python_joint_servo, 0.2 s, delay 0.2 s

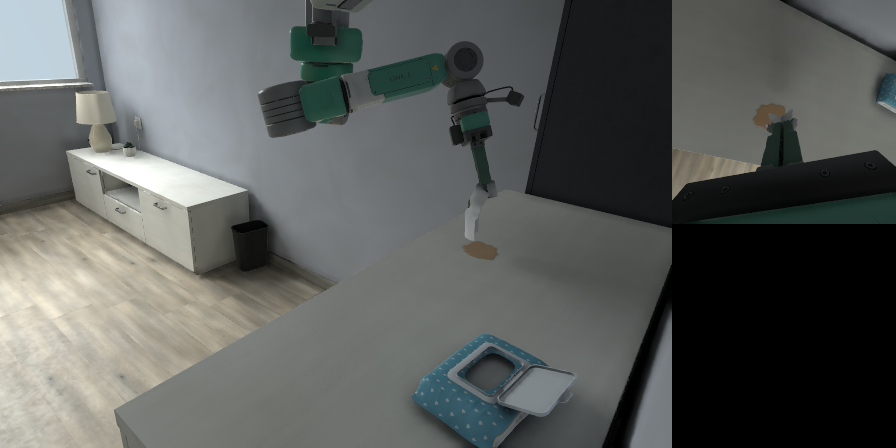R joints 15 93 -73 113 78 -91 13, 403 340 1012, 33 28 -90, 94 -15 30, 2. Torso joints 18. Base. Camera 1254 79 1260, -92 -3 -39, -5 100 3
arm.servo_j([0.255, 1.625, -1.270, 1.974, 1.361, -1.591, 0.235])
arm.gripper.move(0.002)
torso.move(0.018)
base.move(0.000, 0.000, 0.000)

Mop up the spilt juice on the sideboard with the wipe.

arm.servo_j([0.255, 1.625, -1.270, 1.974, 1.361, -1.591, 0.234])
